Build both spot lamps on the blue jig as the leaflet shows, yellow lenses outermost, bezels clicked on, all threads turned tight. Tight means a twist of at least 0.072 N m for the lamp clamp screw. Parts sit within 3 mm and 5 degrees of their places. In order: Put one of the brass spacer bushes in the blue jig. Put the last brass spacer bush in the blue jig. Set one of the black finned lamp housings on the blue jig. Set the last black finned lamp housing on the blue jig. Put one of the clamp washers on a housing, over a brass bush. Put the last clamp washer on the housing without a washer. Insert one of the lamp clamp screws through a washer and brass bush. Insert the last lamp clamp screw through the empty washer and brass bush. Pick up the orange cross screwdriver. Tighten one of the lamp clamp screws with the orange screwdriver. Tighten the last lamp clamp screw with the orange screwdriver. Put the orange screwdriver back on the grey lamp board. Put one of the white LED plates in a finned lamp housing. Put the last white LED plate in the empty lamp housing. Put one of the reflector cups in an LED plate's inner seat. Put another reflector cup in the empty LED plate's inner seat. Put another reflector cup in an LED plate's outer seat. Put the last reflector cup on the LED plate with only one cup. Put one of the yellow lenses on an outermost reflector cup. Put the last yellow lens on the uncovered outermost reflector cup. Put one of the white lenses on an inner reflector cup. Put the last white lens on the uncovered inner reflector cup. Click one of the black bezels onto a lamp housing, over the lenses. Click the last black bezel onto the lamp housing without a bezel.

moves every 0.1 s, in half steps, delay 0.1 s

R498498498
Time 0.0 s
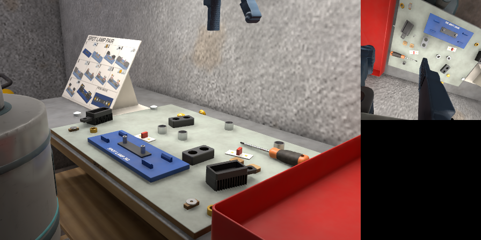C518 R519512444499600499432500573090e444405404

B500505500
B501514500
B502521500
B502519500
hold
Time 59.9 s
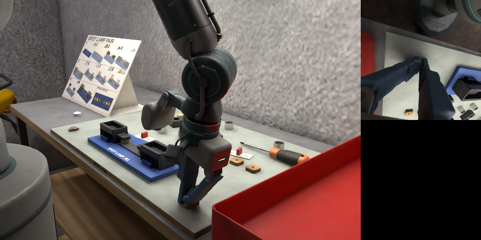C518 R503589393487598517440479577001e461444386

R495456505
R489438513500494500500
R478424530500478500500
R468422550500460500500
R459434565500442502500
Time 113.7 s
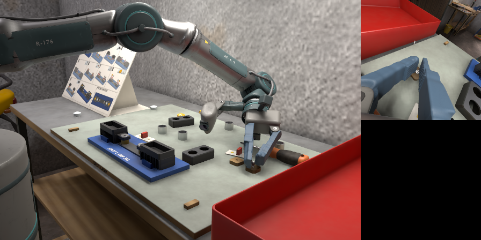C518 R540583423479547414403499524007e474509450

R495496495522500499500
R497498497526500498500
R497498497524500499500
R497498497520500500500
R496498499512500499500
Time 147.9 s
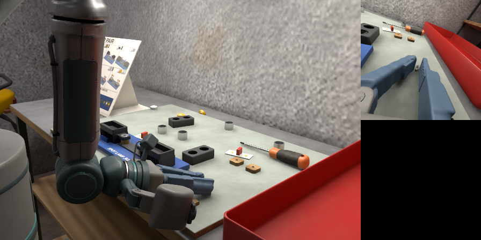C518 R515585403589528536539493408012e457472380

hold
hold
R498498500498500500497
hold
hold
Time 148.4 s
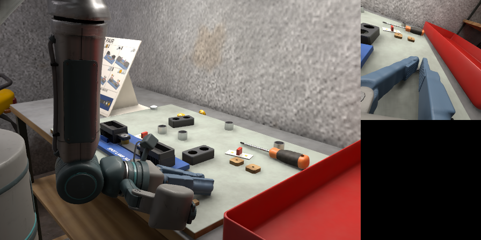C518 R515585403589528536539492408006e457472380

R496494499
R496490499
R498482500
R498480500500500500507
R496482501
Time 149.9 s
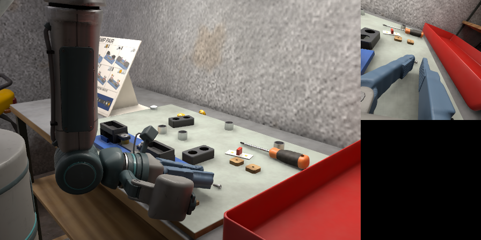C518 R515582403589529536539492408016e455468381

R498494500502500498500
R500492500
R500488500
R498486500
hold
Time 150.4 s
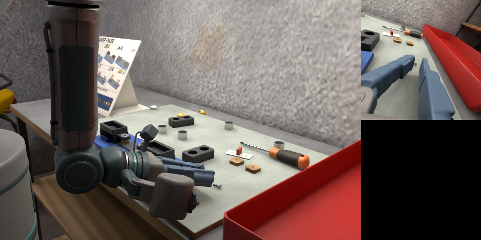C518 R515580403589528536539492408016e455468381

hold
hold
R498480500
R498462500
R499448506502488500500
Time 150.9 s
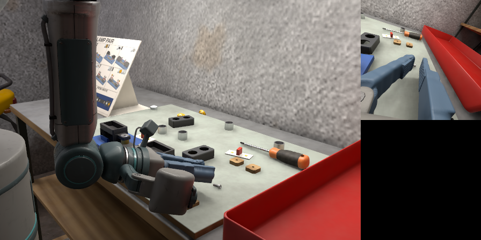C518 R515577403589528536539493408016e453466382

R501446512504472501500
R503458512505456503500
R501476514503444505503
R500490516498438509503
R497496515490434510503
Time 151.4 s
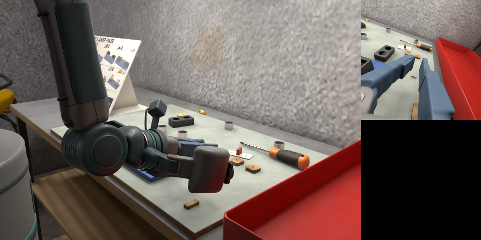C518 R516568406570529566569497428016e445458379

R495498515484432512500
R495500513476432514500
R494502512468434511500
R494504508463438508500
R495506505458442503500
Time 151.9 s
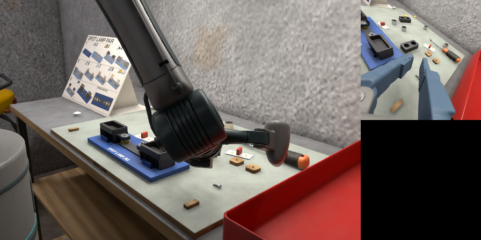C518 R516569410510554583599498489019e451463383

R497508505451444501500
R500508502448448495500
R504510499444454490500
R503512497443458484500
R506514499442460478500
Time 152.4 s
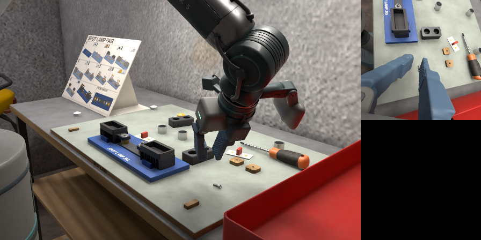C518 R517572410482588545593500537019e453459398

R510516498443462474500
R512518499448466471500
R510522500461474474500
R506524501473484479500
R502520502485492489500
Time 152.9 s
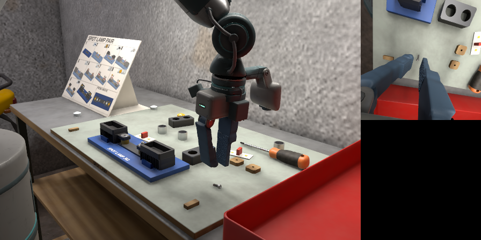C518 R520577409496600504580501560019e449453411

R498514502
hold
hold
R496498501
hold
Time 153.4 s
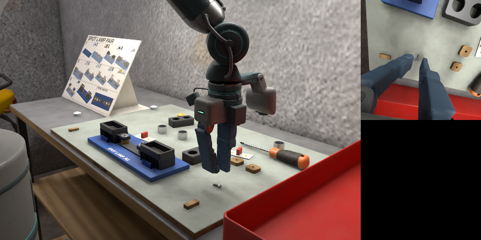C518 R521580410499600500579501562019e449453413

hold
hold
R494502499500488498500
R492506500500474498500
R492508500500470498500
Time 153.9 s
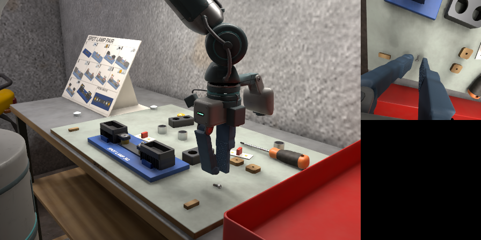C518 R520581410500600500572500569019e449453413

R492510500500472500500
R494518499500484500500
R496526501
R498526500
R496518501500500500500
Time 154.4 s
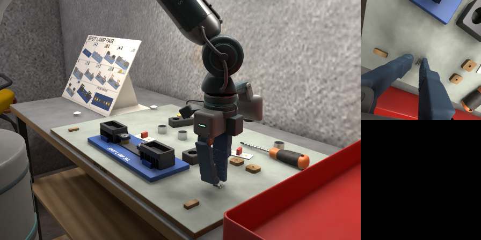C518 R519587410500600500563500578019e451454413

R496508499
R495502497
R495498495500502500500
R492496494500506500500
R490496494500512500500
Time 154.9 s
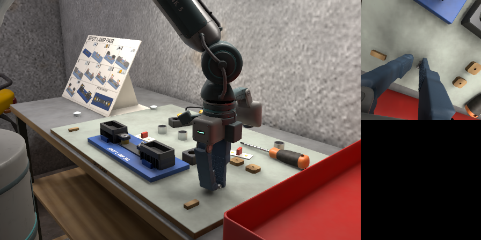C518 R519589409500600500564500577019e452456413

R490496492500518500500
R488498492500522500500
R486498493500522500500
R486496493500520500500
R488496494500518498500
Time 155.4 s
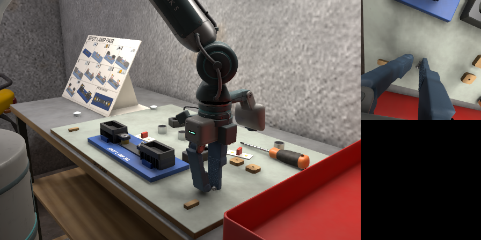C518 R516589407500600500576500565019e451455412

R491498496500524498500
R491498496500532500500
R491498496500536500500
R491496498500536500500
R491496498500536500500
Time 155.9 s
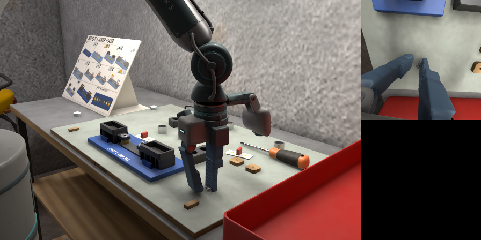C518 R514589406500600500591500541019e450454411

R491496498500536500500
R491498498500536500500
R490498500500536500500
R490498500500536500500
R490496500500536500500
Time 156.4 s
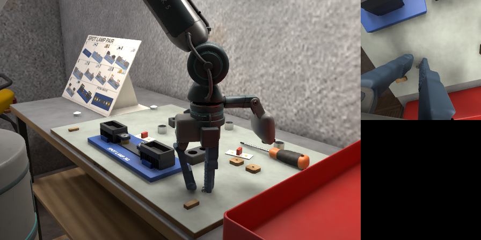C518 R512589405500600500600500507019e449453411

R490496500500536500500
R492496502500536500500
R492498502500536498500
R490498502500536498500
R490498502500536500500
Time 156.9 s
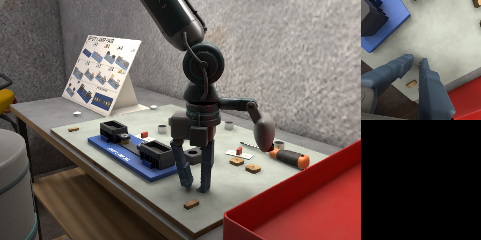C518 R510589406500600499595499469019e448452411

R491498504502536500500
R491498504502536500500
R491496504500536500500
R493496504500536500500
R493496506500534500500
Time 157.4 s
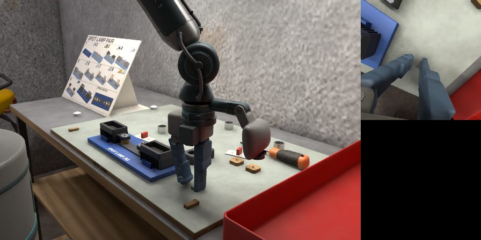C518 R508589407500600500581500441019e447451411

R493498504500530500500
R495498503500526500500
R497496503500516500500
R497496503500508500500
R498498500
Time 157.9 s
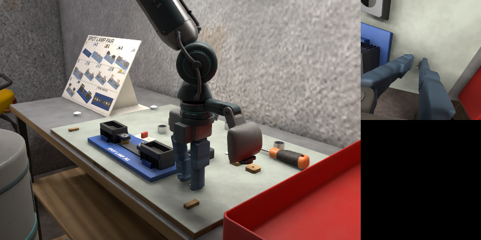C518 R508589408500600500565500424019e447451412

R498498498
hold
hold
hold
hold
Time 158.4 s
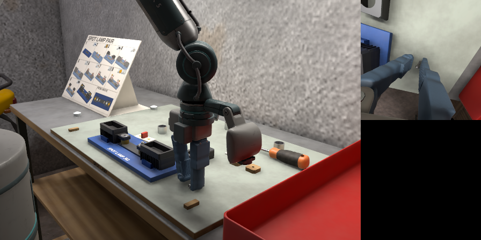C518 R508589408500600500564500424019e447451412

hold
hold
hold
R498488498
R498476500
R494458512503500503500
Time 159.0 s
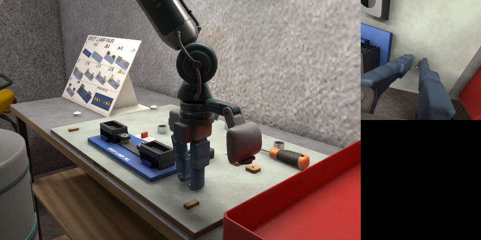C518 R508588407500600500564500424019e445449412

R491448525510498510500
R486452538529494520500
R482460549552492529494
R486468546567492524500
R490474539572496510500
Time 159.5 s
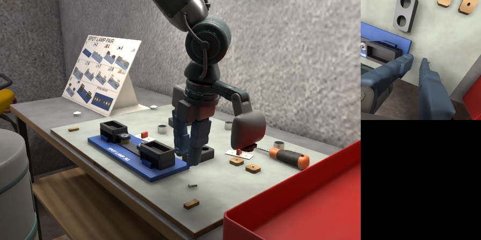C518 R505577415486597520565525428019e445449409

R492480530572502494500
R495482524571510480500
R499484513564518467500
R503488505554526457500
R503492497540532452500
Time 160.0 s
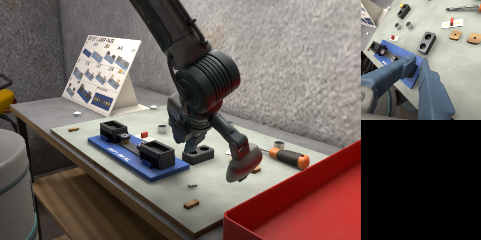C518 R504571423500563578570556455013e448456391

R504496491528536451500
R505498485515538449500
R506500480505540450500
R507502476496542454500
R508506472488544456500
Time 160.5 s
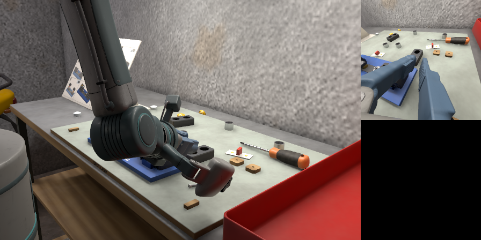C518 R506571420551536578573530438013e446458383

R509510465479544460500
R507518457472544465500
R503526460476534475500
R503530467482522486500
R501522479
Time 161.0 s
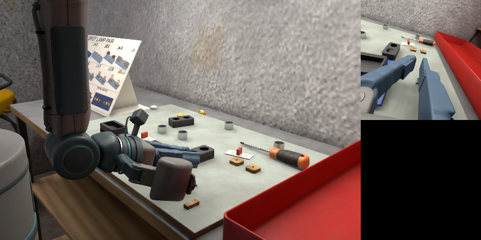C518 R508577410584528547550495413013e452465381

R498512492
R498504498
hold
hold
R498498500
hold
